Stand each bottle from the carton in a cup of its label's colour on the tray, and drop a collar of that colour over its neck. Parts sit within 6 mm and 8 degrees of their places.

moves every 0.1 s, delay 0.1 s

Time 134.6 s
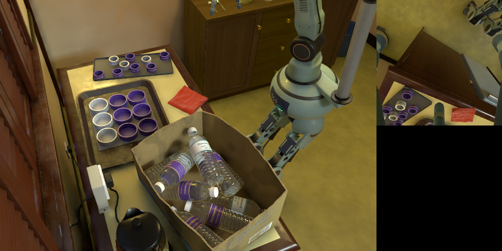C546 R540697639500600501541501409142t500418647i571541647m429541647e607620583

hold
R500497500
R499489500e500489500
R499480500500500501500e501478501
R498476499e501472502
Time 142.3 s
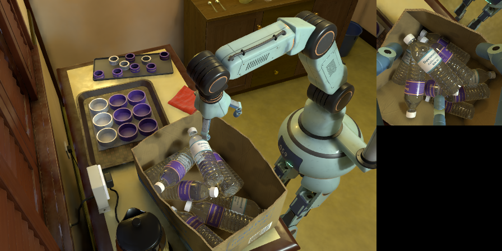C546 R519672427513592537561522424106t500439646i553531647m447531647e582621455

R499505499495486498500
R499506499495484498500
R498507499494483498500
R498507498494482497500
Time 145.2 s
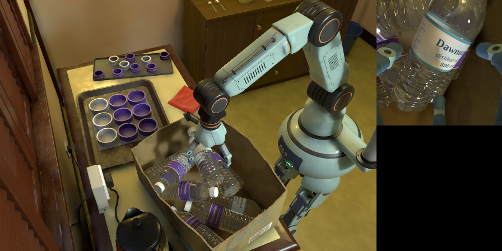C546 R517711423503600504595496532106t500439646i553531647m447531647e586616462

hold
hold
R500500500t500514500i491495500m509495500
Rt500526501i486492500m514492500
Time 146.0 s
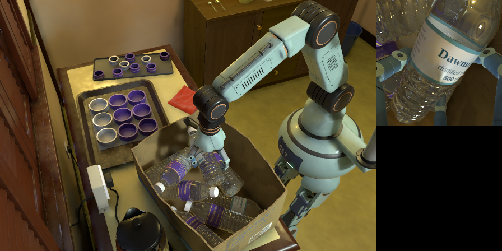C546 R516714422502600504595497532080t500454650i541524647m458527647e585617461

Ri493493499m513483497
Ri493490499m513478497
Ri493487498m512475496
Ri493485498
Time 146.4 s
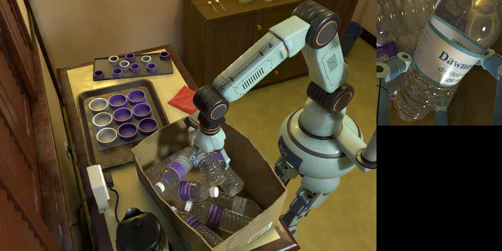C546 R517714422502600504595496532077t500457652i539525647m459528647e584617461

hold
hold
hold
hold
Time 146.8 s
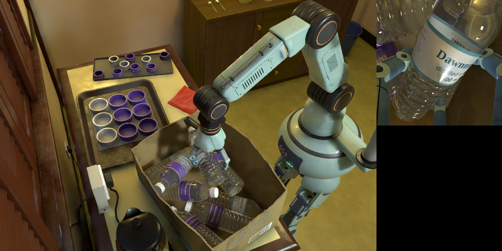C546 R517714423503600504595496532076t500455652i539523646m458526647e584617461

R501487500499502501500
R502474499498504501500
R501464498496507502500i501499500m504497499
R499460497494510503500i502499500m507495499
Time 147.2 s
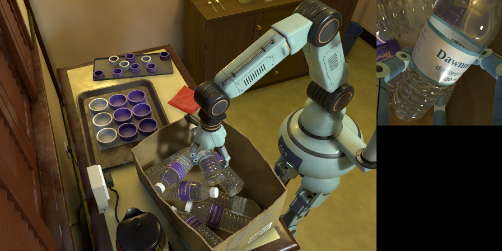C546 R517709422502600503596497529076t500455652i538523647m458525647e587616463

R497464497493513503500i502497500m509492498
R496473497493514503500i501491500m511483498
R497485498496509502500i500486499m511475497
Ri499481498m512475497
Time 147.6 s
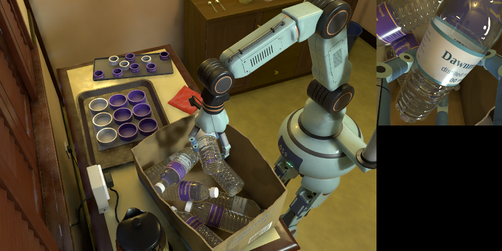C546 R516695421497600493599504511077t500460652i540528647m459531646e592612467

hold
hold
hold
hold
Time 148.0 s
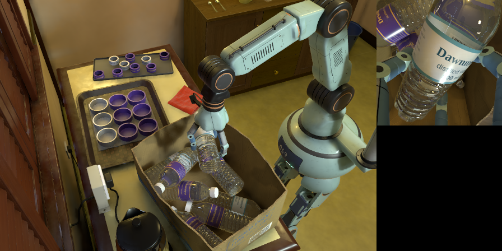C546 R515694420497600492600504509076t500455652i542522647m461527647e592612467

R496497500497506500500
R491495499494512501500
R487494500493515502500
R487493500493516502500
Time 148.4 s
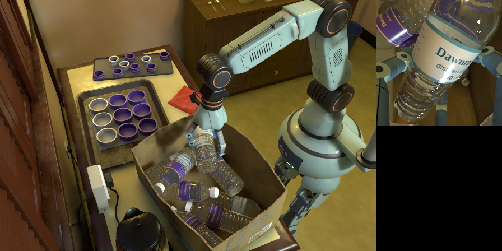C546 R514694420496599489600504503076t500455652i542522647m462527647e592612468

R487493499493517502500
R486494499492518502500
R486494500492517502500
R486493500492517501500
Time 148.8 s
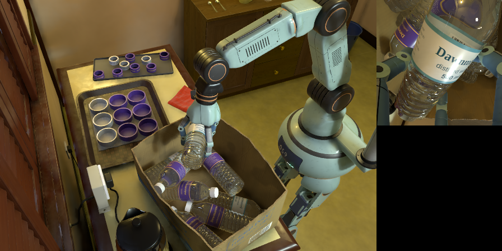C546 R507691419489597479596506474076t500455652i542522647m462527647e592612469

R486493500492517501500
R486493500492517502500
R485493500492517502500
R486493501492517501500
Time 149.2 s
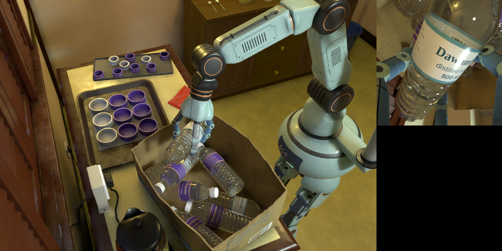C546 R500689419480594471586502449076t500455652i542521647m462527647e592612471

R486493501492517501500
R485493501491517501500
R485493501491517501500
R485493501491517501500
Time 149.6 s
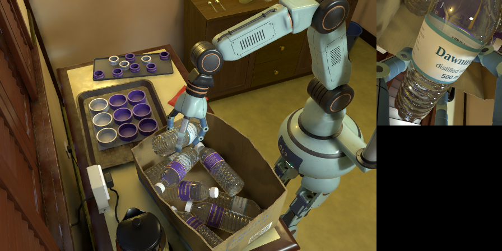C546 R494687419472590466573496431076t500455652i542521647m462527647e592611472

R485493501492517502500
R486494502492517501500
R486494502491516501500
R485494502491516501500
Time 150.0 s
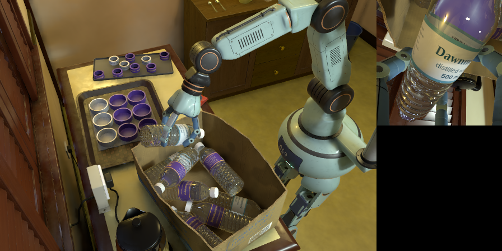C546 R486684419460584462550485415076t500455652i542521647m462527647e592611472

R485494503491517501500
R485494504490517501500
R485494504490516501500
R485494504490516501500
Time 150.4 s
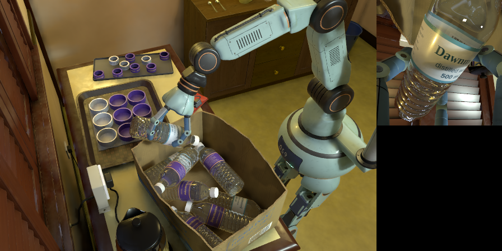C546 R480682420451578462531474408076t500455652i543521647m462527647e591612472

R485495505490516501500
R485495505490516501500
R485495505490515501500
R486495506489515501500
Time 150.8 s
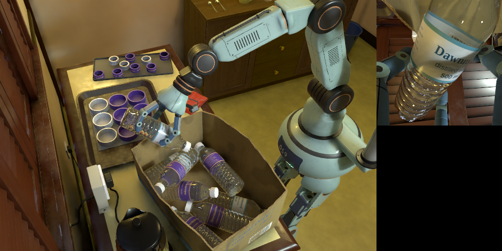C546 R472680422440571463505458409076t500454652i543520647m463527647e590612472

R485496507489516501500
R485496508489515501500
R486497508488514501500
R485497509487515501500
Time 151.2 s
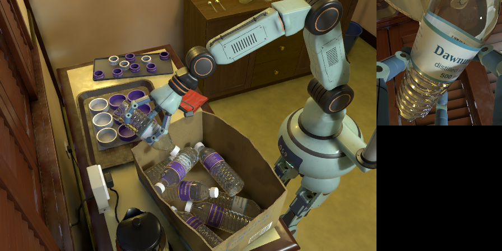C546 R465678425431564467486443419076t500454652i543520647m463526647e588613472

R485498510488515502500
R485498511488514502500
R485498511487514501500
R485498512486514501500
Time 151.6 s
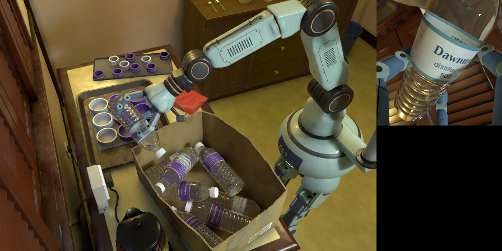C546 R459678428424558471473430433076t500454652i543520647m463526647e586614472

R485499513486513502500
R485500514486513502500
R485500515486512502500
R486501516486512502500
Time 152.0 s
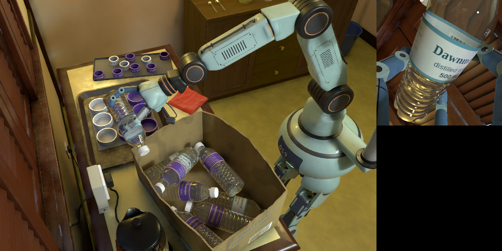C546 R451677434417550475463418456076t500453652i543519647m463526647e582616472

R486501517485512502500
R485502517485512502500
R485502518485511503500
R486502519485510503500
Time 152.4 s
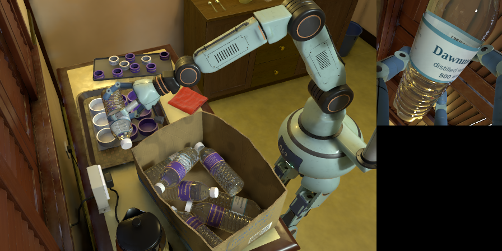C546 R444678441412543480460410483076t500453652i542519646m463526647e578618472

R486503520484510503500
R486503520483510503500
R486503521483509503500
R486503522483509503500
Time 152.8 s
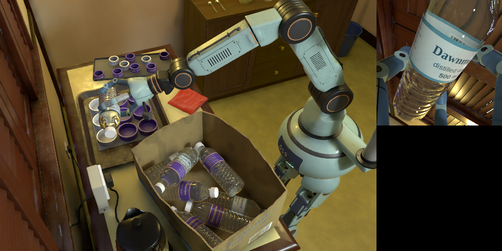C546 R437680450407534486464408514076t500453652i542519646m462525647e573621474

R486504523484509502500
R486505523483509503500
R487506524483509503500
R488506524483508503500
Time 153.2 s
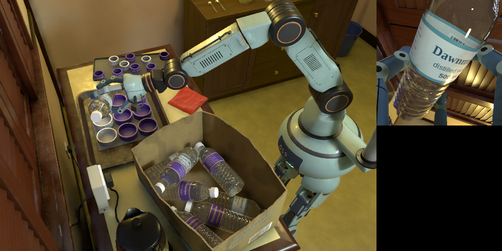C546 R430682460404527490471414542076t500453652i542519646m462525647e568625476

R488506525483507503500
R487507526483507504500
R487509526482508504500
R488510526482507503500
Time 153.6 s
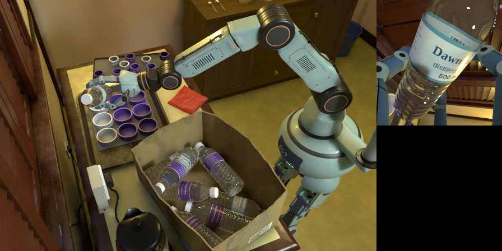C546 R425684469403522494479425563076t500453652i542519646m462525647e562630479

R488510527483507503500
R489511528483507504500
R489513527482506504500
R489513529482506504500
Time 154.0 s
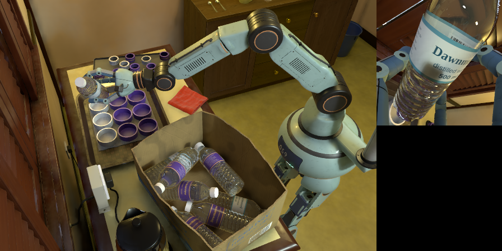C546 R419689481401517499490444582076t500453652i542519646m462525647e556636482

R490515529483506504500
R491518530482506504500
R491520529482506504500
R492522530483506504500
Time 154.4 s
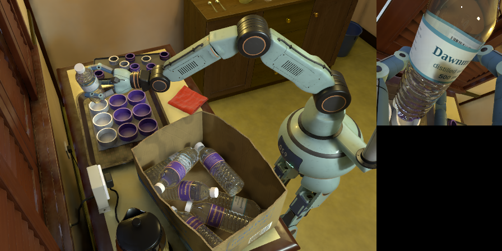C546 R414697495401511505501471596076t500453652i542519646m462525647e550643487

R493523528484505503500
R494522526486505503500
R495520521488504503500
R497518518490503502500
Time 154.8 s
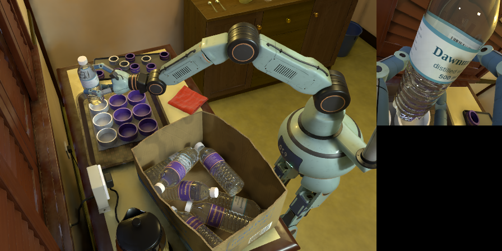C546 R410707508401508510510495599076t500453652i542520646m462525647e544653492

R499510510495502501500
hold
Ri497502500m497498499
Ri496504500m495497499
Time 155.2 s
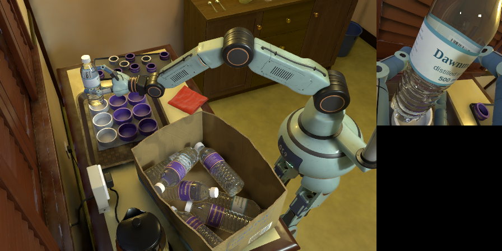C546 R409713513401507513513505599074t500453652i541521646m464524647e542658494

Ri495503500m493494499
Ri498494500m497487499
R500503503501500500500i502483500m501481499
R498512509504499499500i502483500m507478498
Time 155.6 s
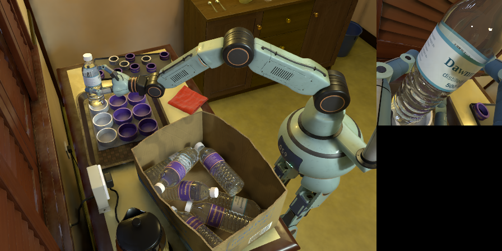C546 R409713513401507513513505599076t500462651i534533646m456528646e542658494

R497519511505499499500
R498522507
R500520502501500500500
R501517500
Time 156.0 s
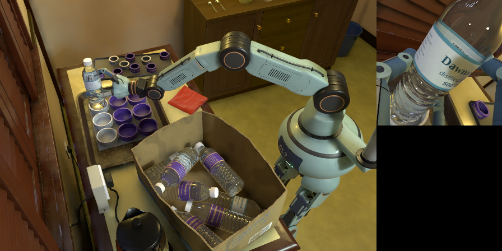C546 R408720516401508512512499599075t500458652i534529646m457524646e540664497

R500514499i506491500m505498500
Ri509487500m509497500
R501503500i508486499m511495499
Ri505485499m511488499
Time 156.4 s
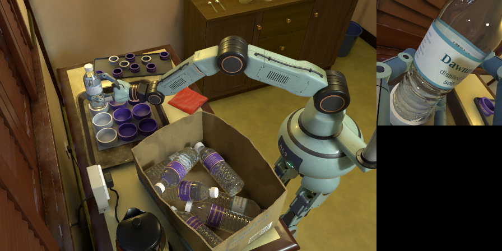C546 R408725516401507512512499599075t500459652i538528647m460528647e538667497

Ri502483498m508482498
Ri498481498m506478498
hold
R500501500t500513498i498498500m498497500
